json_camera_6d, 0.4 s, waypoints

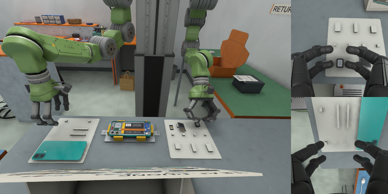R -333 69 513, -3 82 57, 0 57 -82, 64, tips 18 -40 142, 18 40 142, -18 40 142, -18 -40 142. L 227 102 559, -2 100 -6, -100 -2 -2, 24, tips 18 20 131, 18 -20 131, -18 -20 131, -18 20 131. Base. Camera 440, 3 -82 -57
{"right": {"position": [-0.333, 0.069, 0.513], "rotation": [1.000, 0.020, 0.018, 0.004, 0.567, -0.824], "gripper": 0.064, "thumb": [0.018, -0.040, 0.142], "index": [0.018, 0.040, 0.142], "middle": [-0.018, 0.040, 0.142], "ring": [-0.018, -0.040, 0.142]}, "left": {"position": [0.227, 0.102, 0.559], "rotation": [0.019, -0.063, -0.998, -1.000, -0.016, -0.018], "gripper": 0.024, "thumb": [0.018, 0.020, 0.131], "index": [0.018, -0.020, 0.131], "middle": [-0.018, -0.020, 0.131], "ring": [-0.018, 0.020, 0.131]}, "base": [0.000, 0.000, 0.000]}

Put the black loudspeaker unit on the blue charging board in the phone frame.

{"right": {"position": [-0.333, 0.069, 0.514], "rotation": [1.000, 0.020, 0.018, 0.004, 0.566, -0.824], "gripper": 0.064, "thumb": [0.018, -0.040, 0.142], "index": [0.018, 0.040, 0.142], "middle": [-0.018, 0.040, 0.142], "ring": [-0.018, -0.041, 0.142]}, "left": {"position": [0.225, 0.114, 0.569], "rotation": [-0.005, -0.063, -0.998, -0.999, -0.033, 0.007], "gripper": 0.024, "thumb": [0.018, 0.020, 0.131], "index": [0.018, -0.020, 0.131], "middle": [-0.018, -0.020, 0.130], "ring": [-0.018, 0.020, 0.131]}, "base": [0.000, 0.000, 0.001]}
